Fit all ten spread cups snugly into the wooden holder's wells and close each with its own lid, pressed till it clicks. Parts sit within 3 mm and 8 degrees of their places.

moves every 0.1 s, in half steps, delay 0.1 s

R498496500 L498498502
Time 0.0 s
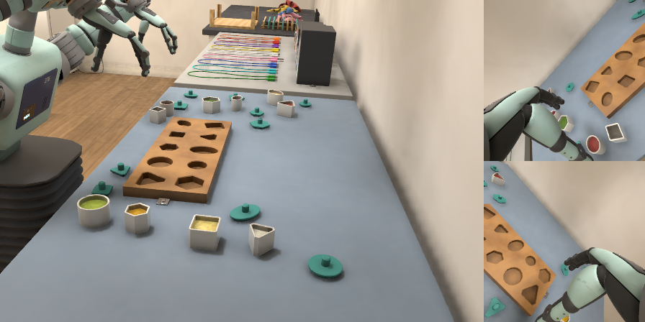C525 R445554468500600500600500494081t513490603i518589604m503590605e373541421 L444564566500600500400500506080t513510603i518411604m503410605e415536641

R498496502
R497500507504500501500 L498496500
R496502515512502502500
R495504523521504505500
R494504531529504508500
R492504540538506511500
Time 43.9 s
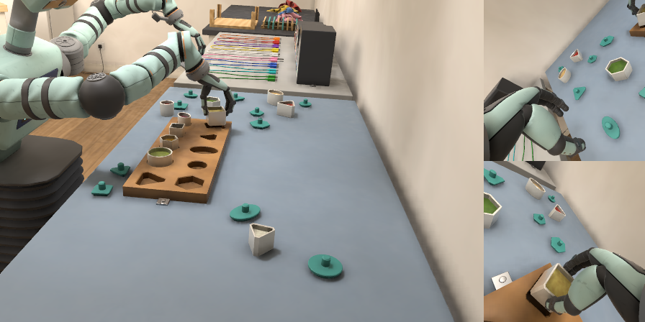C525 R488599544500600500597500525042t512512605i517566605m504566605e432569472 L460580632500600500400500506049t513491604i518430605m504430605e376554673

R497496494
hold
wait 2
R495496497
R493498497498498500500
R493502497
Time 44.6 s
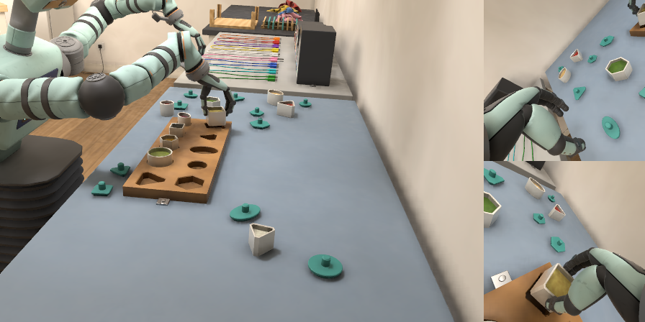C525 R488599543500600500597500525042t512512605i517566605m504566605e432570471 L460580632500600500400500506049t513491604i518430605m504430605e376554673

R494504499
R496506499
R498506498
R498506498
R498506498
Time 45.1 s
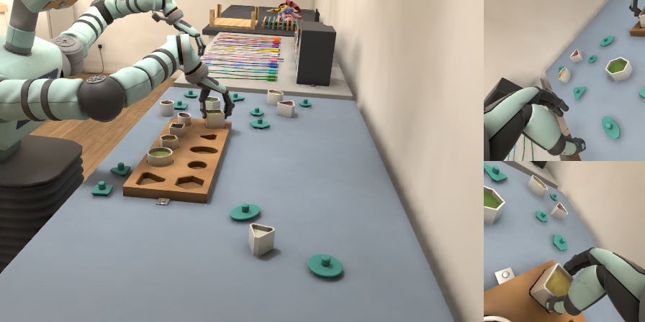C525 R488602543500600499597500526042t512512605i517566605m504566605e432571471 L460580632500600500400500506049t513491604i518430605m504430605e376554673

R498508498
R498512498
R498516498498500502500
R498518498
R498520498
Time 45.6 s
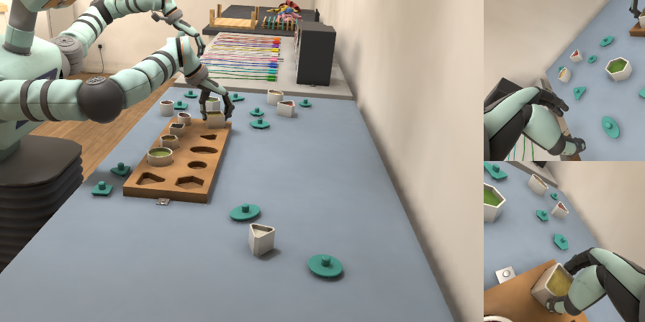C525 R488603543500600499597500526042t511512604i517566605m504567605e432572471 L460580632500600500400500506049t513491604i518430605m504430605e376554673

R496522499
R496524499
R498524498
R496524499
R496524499
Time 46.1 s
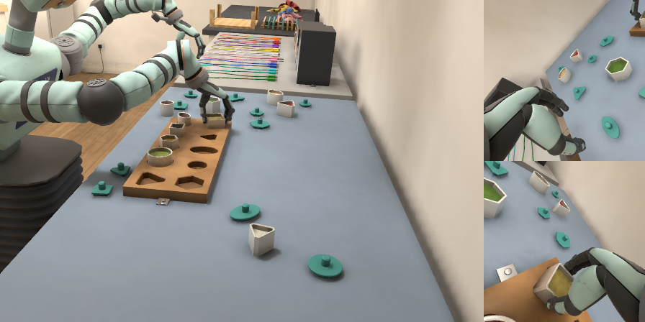C525 R488605543500600499597500525041t511512604i517566605m504567605e432573471 L460580632500600500400500506049t513491604i518430605m504430605e376554673

R498524498
hold
R497522496
hold
hold
R497508496t503522496i500485498m500492499
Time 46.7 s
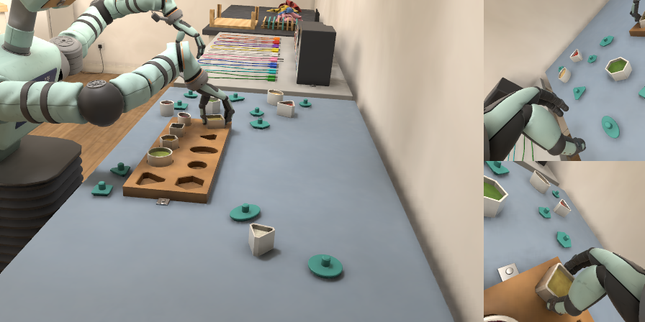C525 R488606543501600499597500526041t510512604i517566605m504567605e432573471 L460580632500600500400500506049t513491604i518430605m504430605e376554673

R497496496t500502500i500499500m500499500
R497494496t500499500i500501500m500501500
Rt500499500i500502500m500501500
Rt500499500i500502500m500502500
R496494499t499499500i500502500m500503500
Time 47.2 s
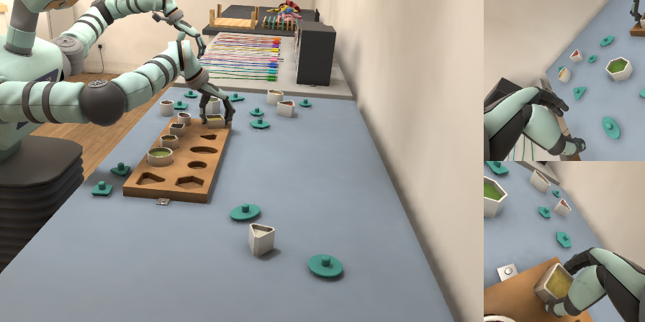C525 R488605543499600498597501526047t511509605i517569605m504569605e432573471 L460580632500600500400500506049t513491604i518430605m504430605e376554673

R496482499t500492499i500508500m500508500
R496466499t501496500i500506500m500506500
R494454501t502496500m500505500
R489450508t502500500i501500500m500501500
R467466527m500498500e498472516
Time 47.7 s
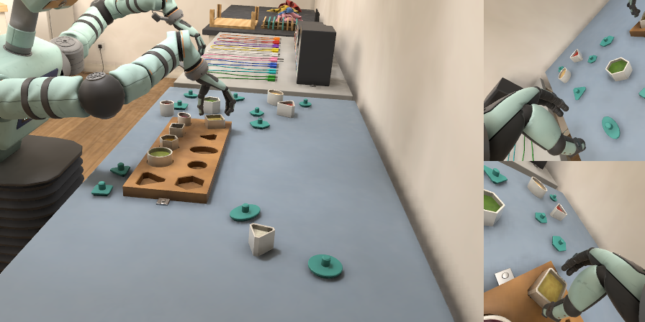C525 R487598544499600499597501526059t512504604i517575605m504576605e432569472 L460580632500600500400500506049t513491604i518430605m504430605e376554673

R444486544502498500500m500498500
R428494559i500499500
R421496568
R419498570
R417500568500498502500
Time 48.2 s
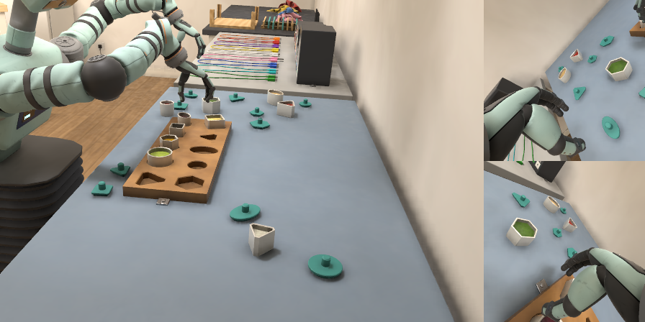C525 R468595561500600499596500526057t513504604i518574605m504574605e432560481 L460580632500600500400500506049t513491604i518430605m504430605e376554673

R417506568
R420512564502498502500
R440514549
R462514532
R480508513500498500500
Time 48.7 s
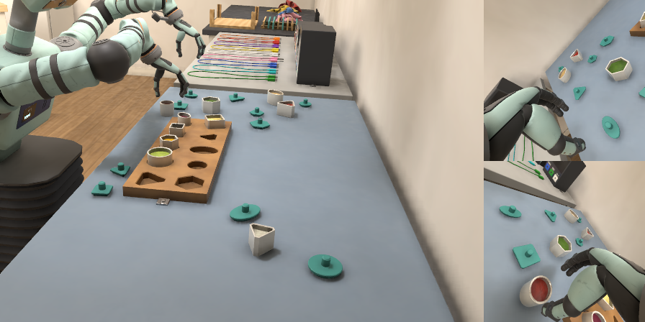C525 R451598575499600500596501528057t513504604i518574605m504574605e431556493 L460580632500600500400500506049t513491604i518430605m504430605e376554673

hold
R498498498
hold
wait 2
R498514498
R500532498t500504500i500498500m500497500
